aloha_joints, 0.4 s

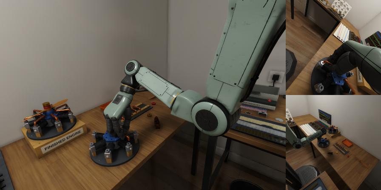R joints 7 4 104 39 -109 -84, 460 72 108, 0 0 -100, 1 100 0, 3, tips 19 42 148, 32 63 150, 8 65 150, -13 52 67. Torso joints 734. Base. Camera 52 380 475, 62 -68 -38, -75 -66 -5
[0.128, 0.070, 1.823, 0.680, -1.898, -1.467, 0.03, 0.019, 0.042, 0.148, 0.032, 0.063, 0.150, 0.008, 0.065, 0.150, -0.013, 0.052, 0.067, 0.734, 0.000, 0.000, 0.000]

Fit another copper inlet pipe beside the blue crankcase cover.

[0.128, 0.068, 1.804, 0.677, -1.883, -1.481, 0.00, 0.023, 0.061, 0.141, 0.029, 0.052, 0.145, 0.007, 0.057, 0.145, -0.013, 0.052, 0.067, 0.734, 0.000, 0.000, 0.000]
